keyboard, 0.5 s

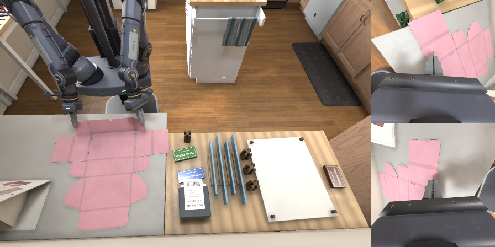R -521 767 455, -9 86 -51, -31 46 83, 2. L -199 760 471, 17 84 -52, -46 -40 -79, 2. Base. Camera 839, 1 86 51, 100 -2 0

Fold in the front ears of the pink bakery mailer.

R> d36 r17 s28 k3 q47 j25 x2 L> a43 r10 s24 i3 e49 l26 x1
